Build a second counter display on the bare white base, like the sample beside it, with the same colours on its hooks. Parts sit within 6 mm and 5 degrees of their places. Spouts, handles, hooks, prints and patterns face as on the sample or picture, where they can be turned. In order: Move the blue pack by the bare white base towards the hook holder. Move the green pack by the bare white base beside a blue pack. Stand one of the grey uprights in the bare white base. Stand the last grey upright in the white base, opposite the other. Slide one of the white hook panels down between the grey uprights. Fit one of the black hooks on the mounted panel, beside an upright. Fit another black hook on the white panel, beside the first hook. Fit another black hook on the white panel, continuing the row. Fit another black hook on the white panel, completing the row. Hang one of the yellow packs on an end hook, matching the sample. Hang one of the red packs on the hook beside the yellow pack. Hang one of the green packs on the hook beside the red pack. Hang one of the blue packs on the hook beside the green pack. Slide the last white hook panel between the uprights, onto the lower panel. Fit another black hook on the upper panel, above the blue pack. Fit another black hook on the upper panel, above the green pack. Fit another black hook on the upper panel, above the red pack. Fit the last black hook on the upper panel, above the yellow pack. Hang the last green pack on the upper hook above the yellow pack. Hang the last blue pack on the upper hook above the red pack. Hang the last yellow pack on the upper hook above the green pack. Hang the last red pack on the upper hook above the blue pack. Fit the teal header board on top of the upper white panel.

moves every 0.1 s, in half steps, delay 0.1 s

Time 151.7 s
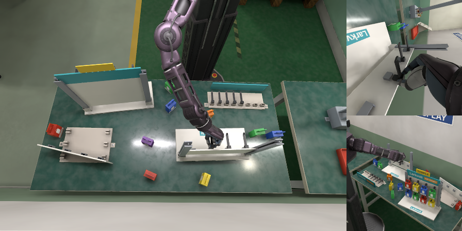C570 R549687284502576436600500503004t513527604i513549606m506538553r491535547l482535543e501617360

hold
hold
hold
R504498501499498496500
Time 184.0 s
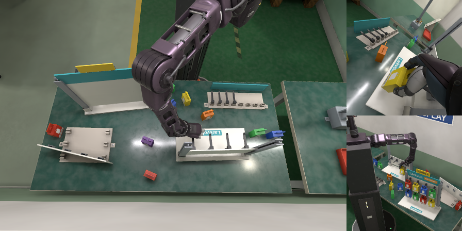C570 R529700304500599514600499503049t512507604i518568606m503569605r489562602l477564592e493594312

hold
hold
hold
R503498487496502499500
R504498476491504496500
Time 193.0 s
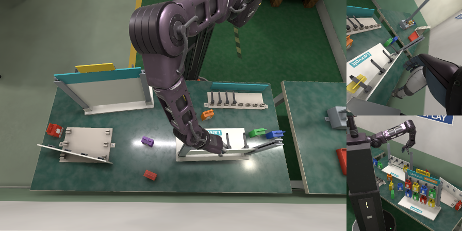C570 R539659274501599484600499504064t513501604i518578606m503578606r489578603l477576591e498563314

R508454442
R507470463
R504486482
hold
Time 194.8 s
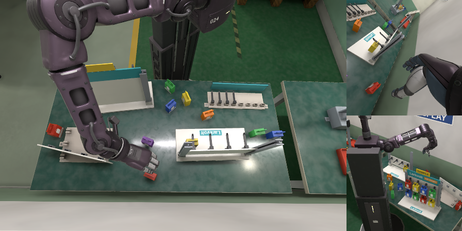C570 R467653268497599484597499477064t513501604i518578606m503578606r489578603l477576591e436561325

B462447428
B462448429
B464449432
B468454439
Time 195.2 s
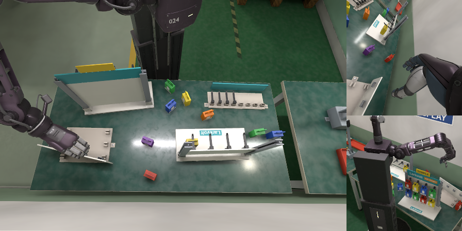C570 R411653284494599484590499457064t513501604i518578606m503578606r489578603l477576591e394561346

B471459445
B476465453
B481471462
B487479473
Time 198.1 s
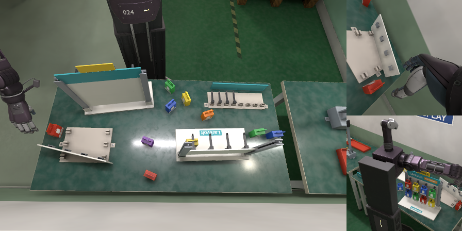C570 R364682307478597496524502403064t513501604i518578606m503578606r489578603l477576591e357589373

R504564501497540505500
R505564503499536504500
R505558505499534502500
R503548505499528502500
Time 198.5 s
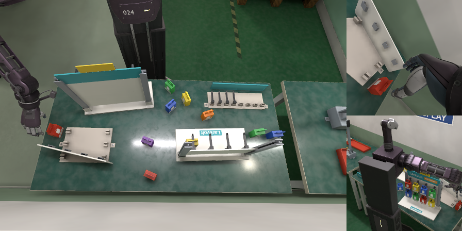C570 R365694307475597501499501400064t513501604i518578606m503578606r489578603l477576591e359601369

R503534505499520502500
R503518503
hold
hold
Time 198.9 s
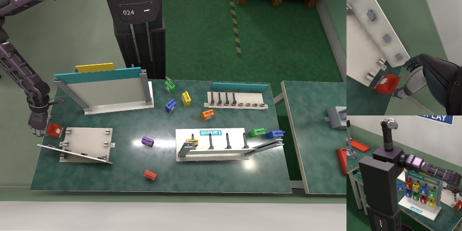C570 R365700308474597503487500401064t513501604i518578606m503578606r489578603l477576591e360605368

R502498499500500500500
hold
R498510499
R490532501
R486554502
R482564503
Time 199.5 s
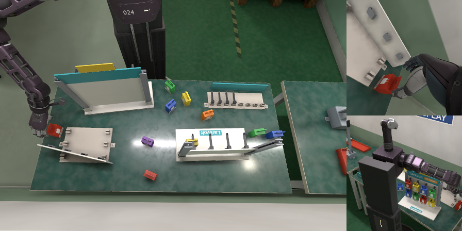C570 R364704308474597503487500401064t513501604i518578606m503578606r489578603l477576591e361610367

R484562502
R486552504
R492534502
hold
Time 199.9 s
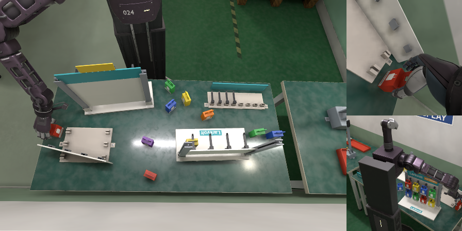C570 R361716308475597503487500401064t513501604i518578606m503578606r489578603l477576591e365618366

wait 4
R500498500
hold
hold
hold
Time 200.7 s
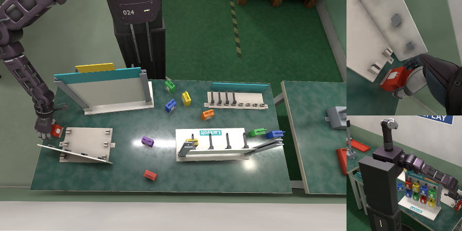C570 R360717308474597503487500401064t513501604i518578606m503578606r489578603l477576591e365618366

Rt500505500i499497500m500495500r500496500l500495501
Rl500495501
Rt500505500i500497500l500496500
Rt500505500i500497500m500495500r500496500l499500499
Rt500505500i500497500m500495500r500496500l499502498
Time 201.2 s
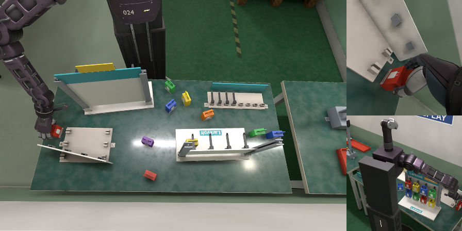C570 R360717308474597503487500401055t513506604i518575606m503573606r489574603l478568593e365618366

Rt500505500i500497500m500495500r500496500
Rt499500500i500497500m500500499r500496500
Ri500497499r500495500l500498499
Ri500496500r500495500l500495500
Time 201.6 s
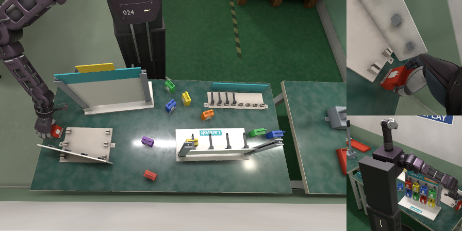C570 R360717308474597503487500401051t513507604i518571606m503571605r489569603l477570591e365618366

Rt500501500i500501500r500498500l500498500
Rt501507500i500499500m500498500
Rt501510500i500498500
R501486502t501508500i500496500
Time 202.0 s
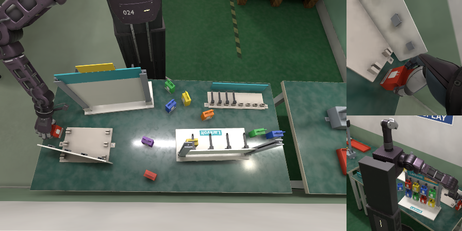C570 R360717308474597503487500401050t513509605i518571605m503571605r489566603l477568591e365618366

R501462502t500507500i500495500m500496500r500499500
R500438500500494500500l500499500
R502422499500486500500
R502416501500480500500
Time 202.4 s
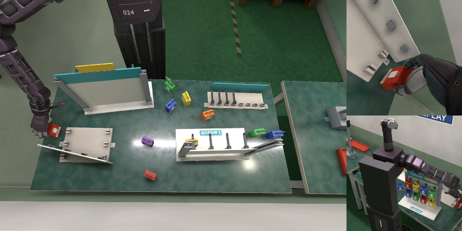C570 R360707308474597502491500400049t513509605i518571605m503571605r490566603l477567591e361609368

R502414501500476500500
R502414501500476500500
R502414501500476500500
R502414501500476500500
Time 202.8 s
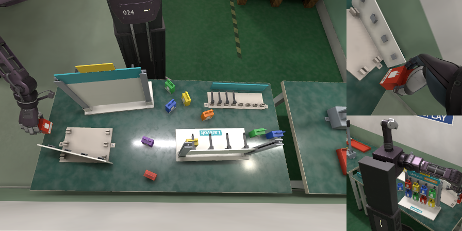C570 R360690308474596498507500400049t513509605i518571605m503571605r490566603l477567591e357594372

R502414499500474500500
R500416500500474500500
R501414502500474500500e502428522
R501416502502476499500e506426517
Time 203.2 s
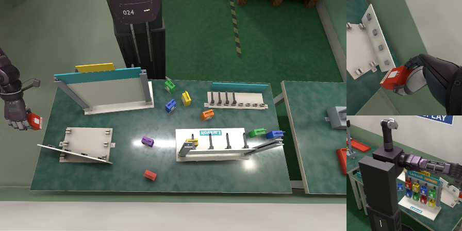C570 R360673308474596493524500403049t513509605i518571605m503571605r490566603l477567591e357580376

R502414499500476500500
R502414499500474500500
R502416501500474500500
R502424501500478500500
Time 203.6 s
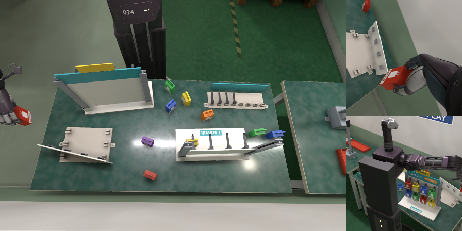C570 R360657308476596489541500409049t513509605i518571605m503571605r490566603l477567591e360564378

R502438501500482500500
R502460499500488500500
R500480500
R502494499
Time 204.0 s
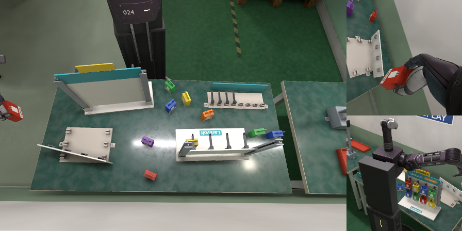C570 R360648308477596487549500413049t513509605i518571605m503571605r490566603l477567591e363556378

hold
hold
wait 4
B500502501
B502508505
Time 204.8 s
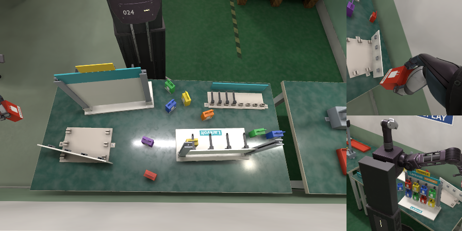C570 R360648308477596487549500413049t513509605i518571605m503571605r490566603l477567591e363556378

R504500501 B503518511
R508498500500500500500 B505528517
B506537522
B508544526
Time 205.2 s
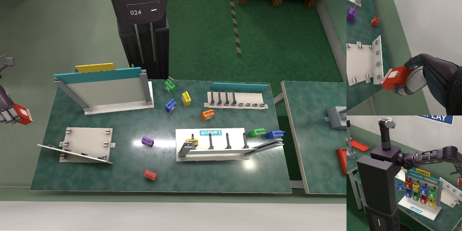C570 R375648304478596486553500415049t513509605i518571605m503571605r490566603l477567591e375556374

B508553531
B509558535
B510564538
B510568541
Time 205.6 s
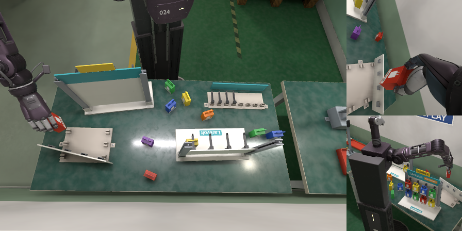C570 R411648297479597484561500420049t513509605i518571605m503571605r490566603l477567591e404556366

B510571542
B510571543
B511571542
B510570542
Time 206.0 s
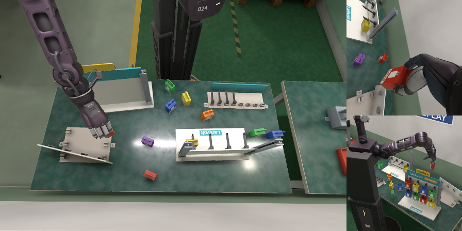C570 R456648293481597482570500429049t513509605i518571605m503571605r490566603l477567591e441556361

B510566539
B509562538
B509556534
B508550530
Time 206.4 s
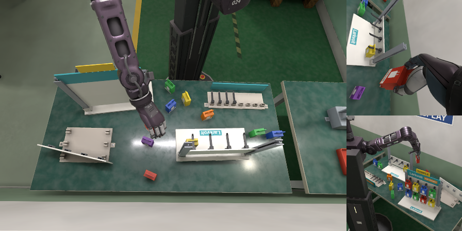C570 R497648294483596480577500437049t513509605i518571605m503571605r490566603l477567591e474556360

B507543525
B506534521
B505526516
B503516510
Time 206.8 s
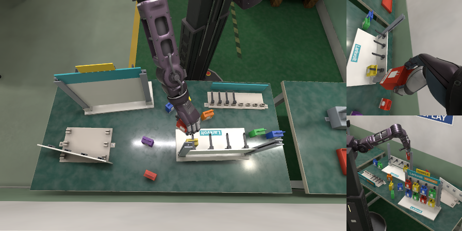C570 R520648297485596478581500442049t513509605i518571605m503571605r490566603l477567591e493556361

hold
hold
hold
R513518509500492500500 B500501500
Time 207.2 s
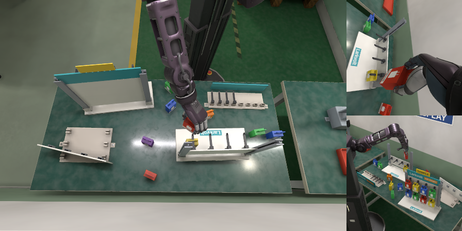C570 R521648297485597479582500442049t513509605i518571605m503571605r490566603l477567591e494556361

R532536519500486500500
R542554526498480501500
R540560527498478501500
R539566529500474500500
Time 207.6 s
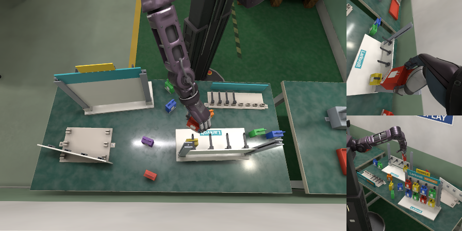C570 R528657301488596476588499452049t513509605i518571605m503571605r490566603l477567591e492565360

R539566529500476500500
R541566531501476502500
R541564531498478501500
R539564531498478501500
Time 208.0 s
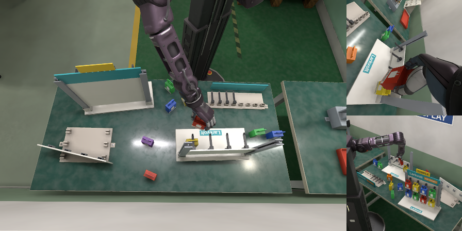C570 R536671307491596474595500467049t513509605i518571605m503571605r490566603l477567591e491576356

R539564531500480500500
R538566534501480502500
R537564530500482500500
R529550517498484501500
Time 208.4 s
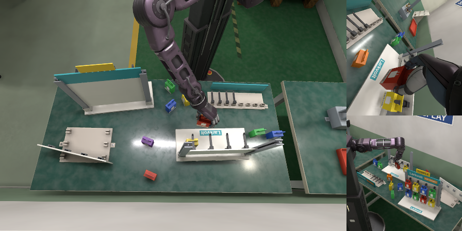C570 R543683312495596473598500481049t513509605i518571605m503571605r490566603l477567591e491589354

R520536505500488500500
R515528500500490500500
R512526497500492500500e502538501
R512528497501492502500e504536499
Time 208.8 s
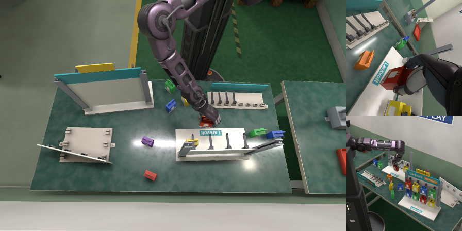C570 R546690313498596472599499488049t513509605i518571605m503571605r490566603l477567591e493596353

R511532485501488502500e500554508
R511538464501480502500
R507544455501480502500
R508530452498482501500
